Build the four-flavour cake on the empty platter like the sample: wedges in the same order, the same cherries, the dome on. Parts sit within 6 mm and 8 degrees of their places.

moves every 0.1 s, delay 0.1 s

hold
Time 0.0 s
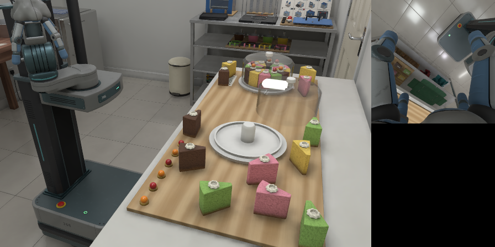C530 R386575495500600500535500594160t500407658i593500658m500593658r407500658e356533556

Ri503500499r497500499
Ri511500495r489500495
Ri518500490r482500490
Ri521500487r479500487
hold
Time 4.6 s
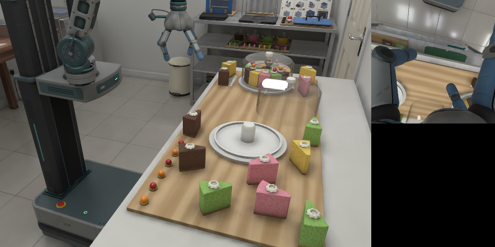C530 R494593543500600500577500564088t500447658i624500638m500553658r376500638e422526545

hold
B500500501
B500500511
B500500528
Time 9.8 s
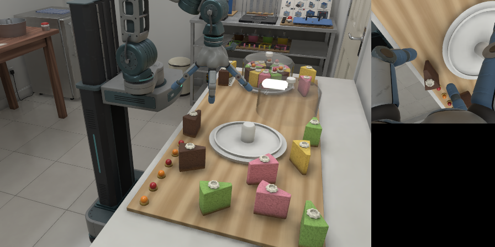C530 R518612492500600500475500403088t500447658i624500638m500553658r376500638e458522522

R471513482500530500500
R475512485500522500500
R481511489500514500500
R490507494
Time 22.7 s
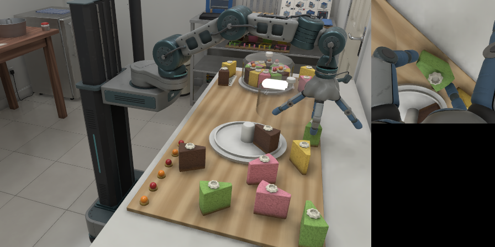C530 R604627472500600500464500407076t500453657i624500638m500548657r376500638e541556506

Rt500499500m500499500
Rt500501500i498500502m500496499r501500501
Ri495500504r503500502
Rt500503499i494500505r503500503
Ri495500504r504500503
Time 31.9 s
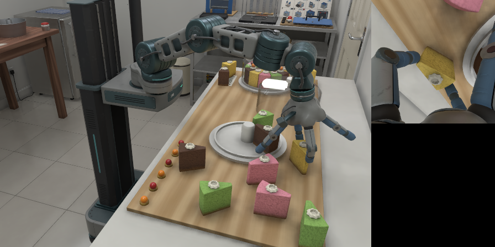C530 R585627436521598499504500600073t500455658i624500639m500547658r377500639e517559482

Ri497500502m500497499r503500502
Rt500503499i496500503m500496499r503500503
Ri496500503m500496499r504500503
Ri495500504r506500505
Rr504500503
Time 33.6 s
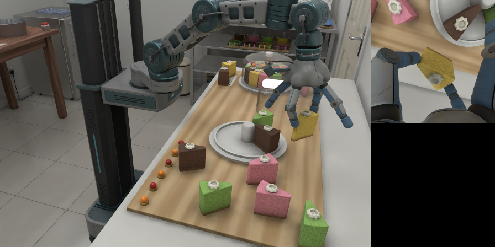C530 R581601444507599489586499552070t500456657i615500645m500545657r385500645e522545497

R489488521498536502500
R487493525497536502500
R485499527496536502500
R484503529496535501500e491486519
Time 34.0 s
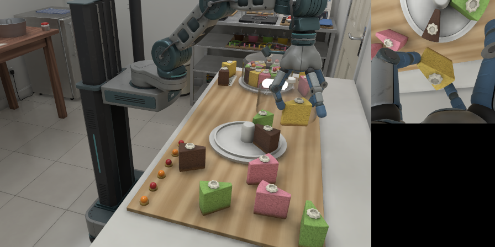C530 R577598452500599484600501508070t500456657i615500645m500545657r385500645e527539509

R484506529496532500500
R484508524497526500500
R489510520498517500500
R494510514499509500500
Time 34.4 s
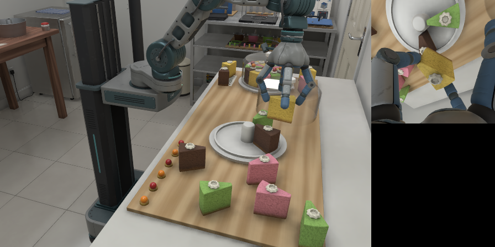C530 R571601462494598480596500471070t500456657i615500645m500545657r385500645e519535513

hold
R499501501t500502500
hold
hold
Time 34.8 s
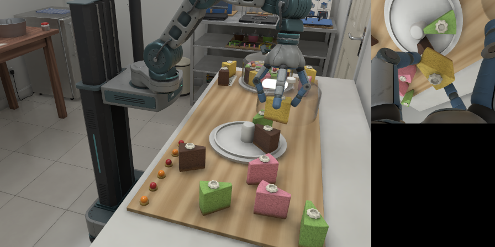C530 R570603464494598480595500468070t500456657i615500645m500545657r385500645e517534513

R498510500m500497500
R496521500500500501500
R494527500
R495528501500500501500
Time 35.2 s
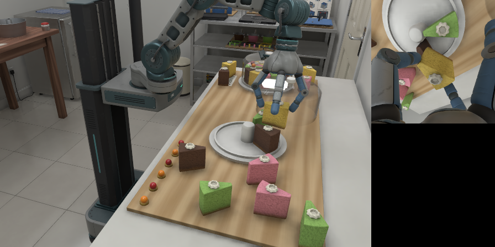C530 R568611464492598480595501468069t500456657i615500645m500545657r385500645e515535512

R496529501501500503500
R497528499502500506500
R501522497503500507500
R503515498503500508500
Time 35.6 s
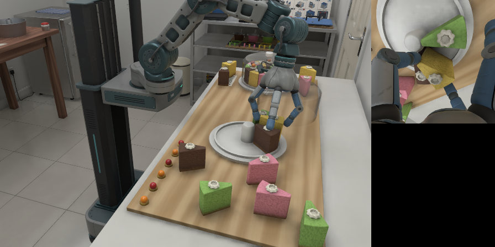C530 R568621464485597482594509468069t500456657i615500645m500545657r385500645e519539510

R503508499
hold
Rt500501500m500499500
R499499500t500499500m500501500
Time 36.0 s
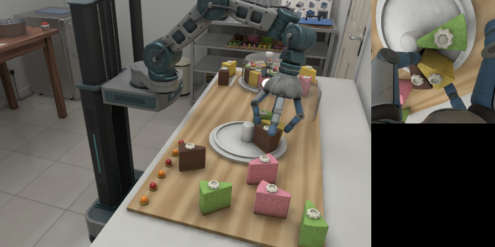C530 R568623463481597484594513468069t500456657i615500645m500545657r385500645e524541509

Rt500496500m500504500
Rt500494500m500506500
Rt500490500i504500497m500509500r496500497
Ri506500495r494500495
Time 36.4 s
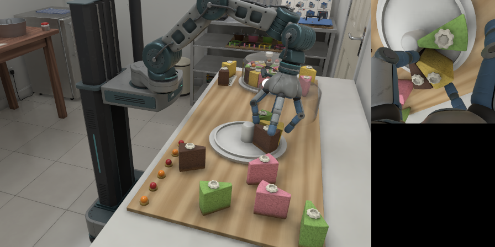C530 R568623463481597484594513468081t500450657i615500645m500550657r384500645e524541509

Ri506500495r493500494
Ri506500495r495500495
Rr496500497
Ri503500498
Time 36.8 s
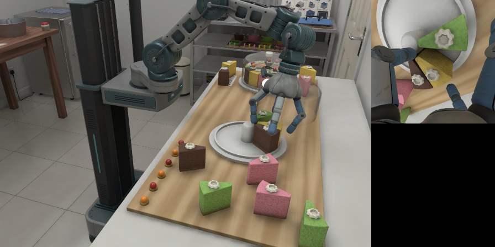C530 R568623463481597484594513468090t500445657i622500639m500554657r377500639e524541509

hold
hold
R500491498500499500500t500503500i499500501m500496500r501500501
R500482495501497500500i496500504r503500502
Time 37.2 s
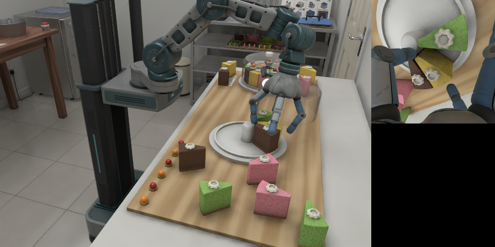C530 R568622463481597484594513469090t500446657i624500638m500554657r376500638e524541510

R496480485503493499500i499500501r501500500
R490484473505489499500t500499500i501500499m500501500r499500499
R483489459507484497500
R480493452509478496500
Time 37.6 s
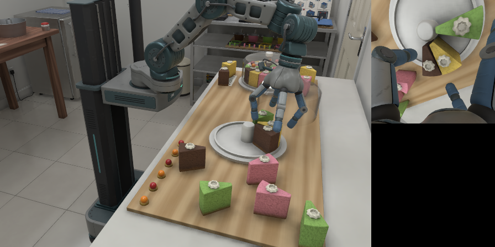C530 R564614451487598489599512489087t500447657i623500639m500553657r376500638e522541505

R477497446509474495500
R477500444509473494500
R479502448507476494500
R481504455505481494500e477525459
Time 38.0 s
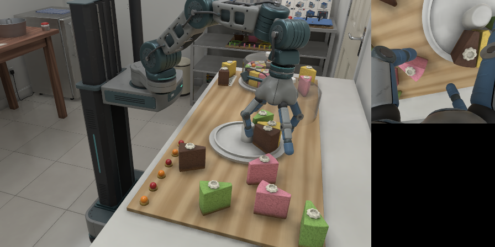C530 R556614431495600497597505522088t500446657i624500639m500553657r376500638e514546489

R486507466503488496500
R489509476502494498500
R496506487
R499502496500499499500
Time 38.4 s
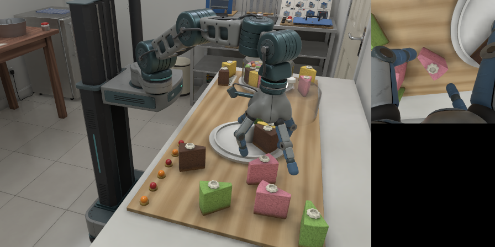C530 R552617421499600501594501534088t500446657i624500639m500553657r376500638e510555479

hold
R500500500
hold
hold
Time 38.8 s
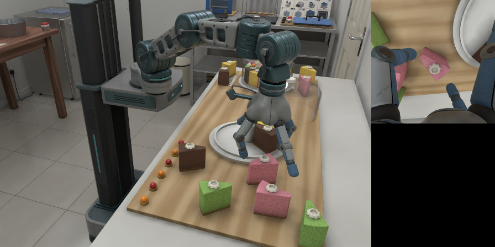C530 R552618421500600500594500534088t500446657i624500639m500553657r376500638e509555478

R500509500
R501519499500501500500
R501524499500501500500
R501521499
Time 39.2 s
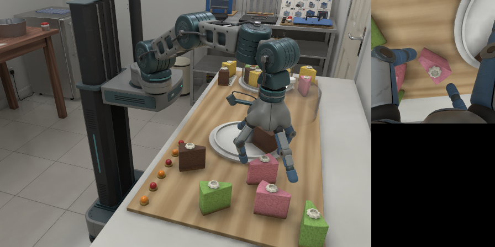C530 R552625420500600500594500533088t500446657i624500639m500553657r376500638e509556478

R500512500
hold
hold
Rt500505500m500495500
hold
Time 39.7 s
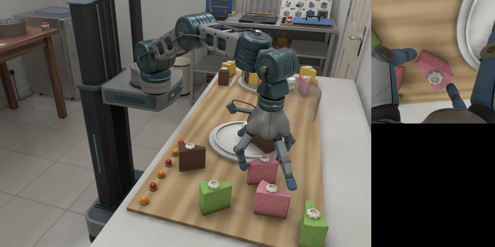C530 R552627420500600500594500533084t500448657i624500639m500551658r376500638e509556478

Rt500505500m500495500
Rt500505500m500495500
Rt500505500m500495500
Rt500505500m500495500
Rt500501500m500499500
Rt500502499i499500501m500496499r503500503
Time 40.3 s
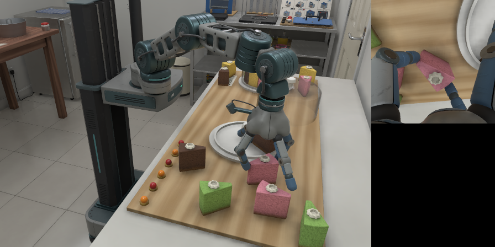C530 R552627420500600500594500533073t500454658i624500639m500546658r376500638e509556478

Ri497500502r505500505
Rt500503499i497500503m500495499
Ri496500503
Ri494500505
Ri496500503
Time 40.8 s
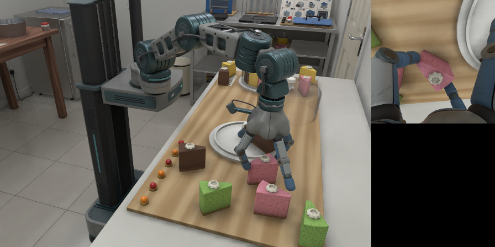C530 R552627420500600500594500533071t500455657i619500642m500545657r381500642e509556478

Rt500502500i496500503
R500494500
R500484501500501500500
R501471505
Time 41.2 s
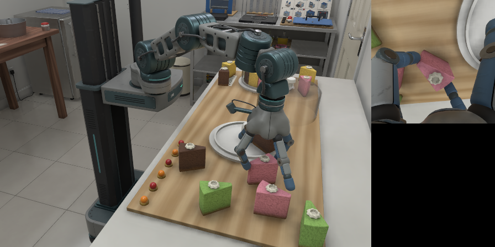C530 R552624420500600500595500533071t500455657i615500645m500545657r381500643e509556478

R504460510500502500500
R508455520500502500500
R512457532500503500500
R515463544500504500500
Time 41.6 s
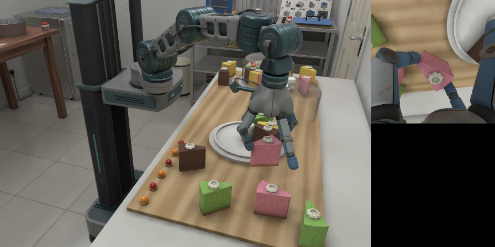C530 R554609426500600500595500530070t500455657i615500645m500545657r381500643e509548484

R519472553500504500500e496473530
R521483558501504501500e494479530
R521493560501504501500e494482529
R521500559501504500500
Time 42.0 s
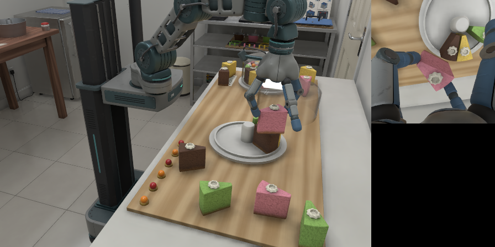C530 R562599448500600500597500524070t500455657i615500645m500544657r381500643e507538497

R520504555500503500500
R516506545501502500500
R512509533501501500500
R507508519
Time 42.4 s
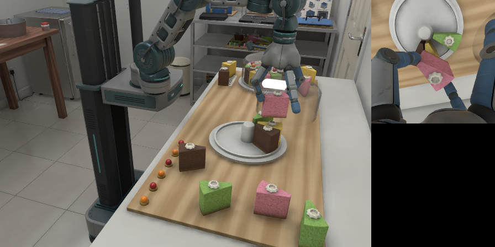C530 R569601469500600499598500520070t500455657i615500645m500544657r381500643e507533506

R503504508
R501501502
hold
R499500499
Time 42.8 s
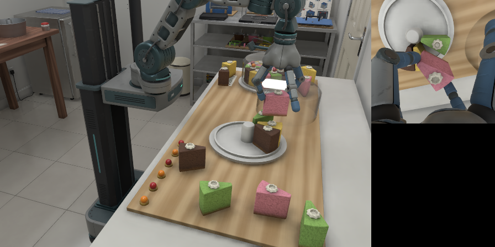C530 R570603473500600500598500520070t500455657i615500645m500544657r381500643e507533507

hold
hold
R499506500
R498512500
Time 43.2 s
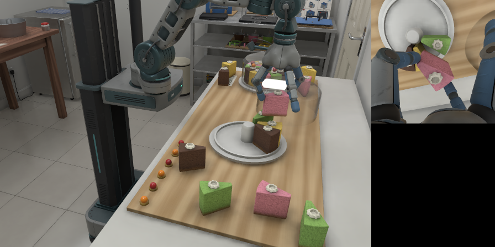C530 R570603473500600500598500520070t500455657i615500645m500544657r381500643e507533506

R498515499
R498514499500500501500
R498514500
R498514500500500501500
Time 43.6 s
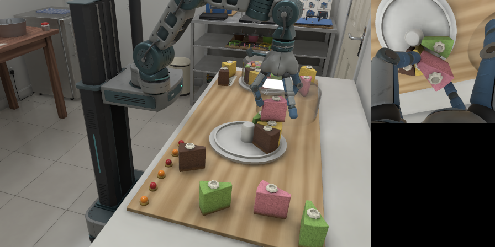C530 R569609472499600500598501520069t500455657i615500645m500544657r381500643e507534506

R498516500
R498517499500501502500
R498517500500501504500
R499515500499500505500
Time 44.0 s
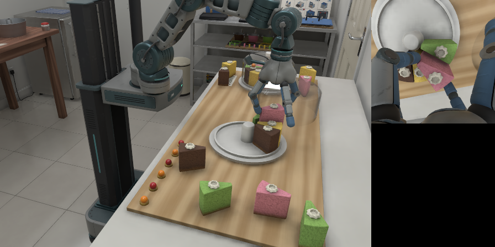C530 R568615472497600500598503519069t500455657i615500645m500544657r381500643e509535505

R501512500499500505500
R502509501499500506500
R503507500499500506500
R504506501498500506500
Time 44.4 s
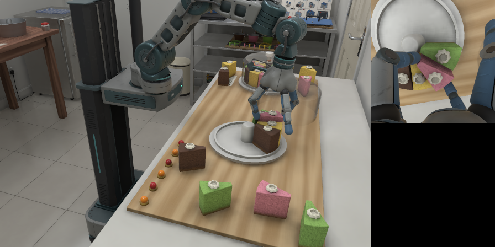C530 R569621472488599499597512519069t500455657i615500645m500544657r381500643e515538506

R504505501498500506500
R503504502499500505500
R502503501499500503500
Rt500502500
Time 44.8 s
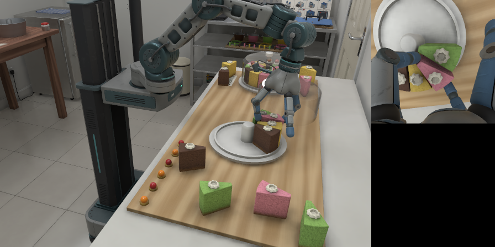C530 R570622472481598498596519519069t500456657i615500645m500544657r381500643e522541508

Rt500501500m500499500
Rt500499500m500501500
Rt500496500m500503500
Rt500494500m500506500
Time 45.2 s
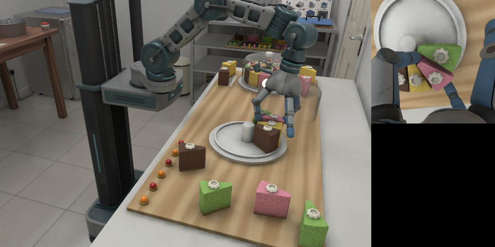C530 R570623472481598497596519519073t500453657i615500645m500546657r381500643e522541508

Rt500488500i504500497m500512500r498500498
Ri506500495r496500497
Ri507500494r496500496
Ri506500495
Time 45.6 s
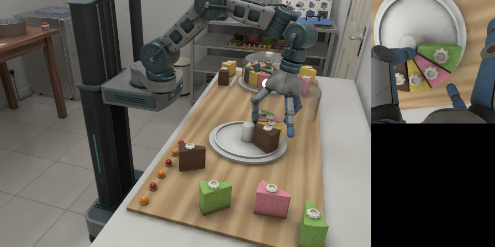C530 R570623472481598497596519519094t500443657i620500641m500556657r378500640e522541508

Rr498500498
hold
hold
R498488498t500502500m500497500
R494477495t500503500i497500502m500496500r502500501
